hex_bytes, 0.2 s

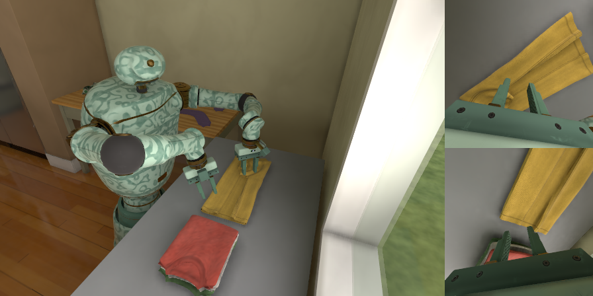R -47 616 680, 27 96 -11, 92 -22 34, 35. L 110 606 800, 3 100 -1, -95 2 -32, 36. Base. Camera 710, 0 53 85, 100 0 0

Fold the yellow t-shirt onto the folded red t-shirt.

8277DF7F382A81F678AEE90F86880C7E37E7681AC1800800800
